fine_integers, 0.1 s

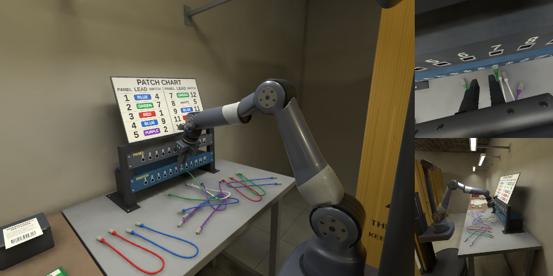R 672 14 984, 46 2 -89, 7 -100 1, 20. Base. Camera -25 585 1298, 66 -71 -22, -74 -68 -3
67180,1425,98450,-30464,-1188,-7449,2000,0,0,0

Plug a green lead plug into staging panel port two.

66940,5704,98377,-29959,-3109,-7309,2246,21,-3,0
